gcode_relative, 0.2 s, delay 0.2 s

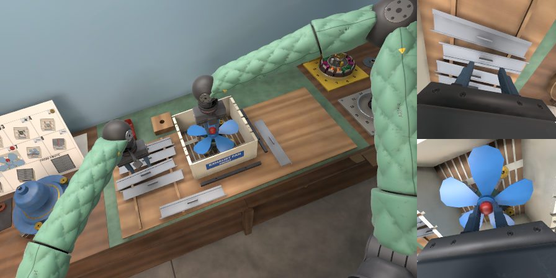R 730 -334 118, 0 0 -100, -56 -83 0, 28. L 853 -55 90, 0 0 -100, 44 90 0, 54. Base. Camera 289 65 879, 45 -38 -81, -75 -65 -11

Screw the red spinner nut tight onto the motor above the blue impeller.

T1 G91 G1 X0.0 Y0.2 Z0.4 A0.0 B0.0 C0.0 S42.8
T2 G91 G1 X-0.1 Y0.3 Z-0.4
